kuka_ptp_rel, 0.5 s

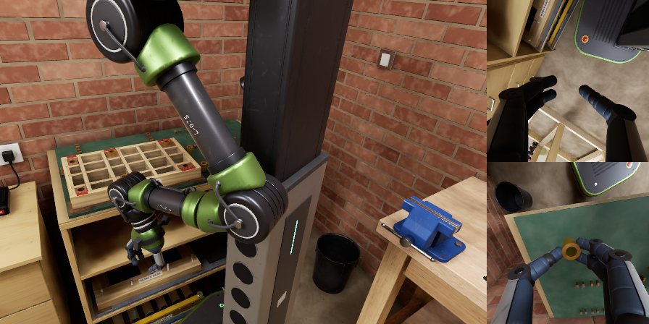R joints 41 -19 137 -38 -100 -121, 230 -439 978, 0 0 -100, 39 92 0, 15, tips 0 -13 144, 12 20 147, -12 17 146. L joints 9 -48 128 0 -108 0, 133 229 835, 20 3 -98, -97 -15 -21, 32, tips 0 25 145, 12 -24 146, -12 -24 146. Torso joints 703. Base. Camera -417 563 1513, 51 -70 -49, -78 -62 7

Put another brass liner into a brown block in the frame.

R: PTP_REL {A1 -29.36, A2 -1.16, A3 1.11, A4 1.49, A5 -0.44, A6 -0.31}
R: GRIP(0.1)
L: PTP_REL {A1 0.10, A2 0.01, A3 -0.01, A4 -0.04, A5 0.01, A6 -0.10}
